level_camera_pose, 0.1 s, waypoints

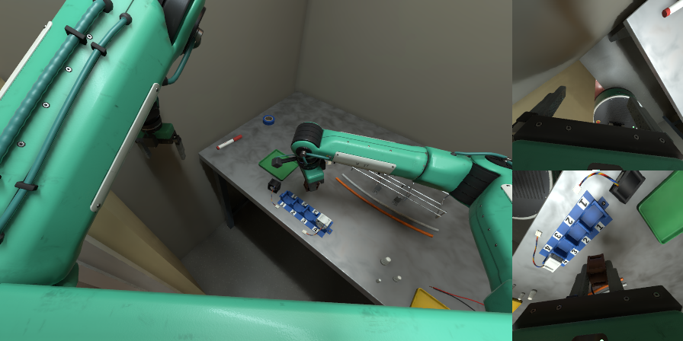R 182 548 399, 25 97 5, -20 0 98, 28. L -313 501 487, 0 100 0, 100 0 -5, 110. Camera 645, 0 77 64, 100 0 0
R545637350525597505480500598028 L422625372500600500600500495110

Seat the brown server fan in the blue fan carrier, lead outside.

R546637346525597497510500599000
